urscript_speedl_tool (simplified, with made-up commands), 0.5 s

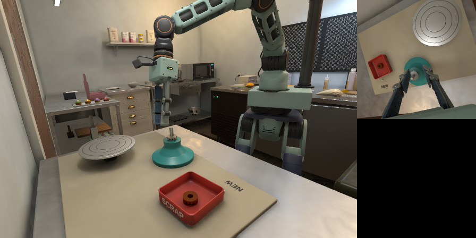R -65 162 565, -9 96 -25, -53 17 83, 42. Camera 306, -1 28 96, 100 5 0

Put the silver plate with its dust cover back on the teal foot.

speedl(in_tool([0.025, 0.104, 0.000, 0.56, 0.28, 0.39]), a=5)
rq_move(178)
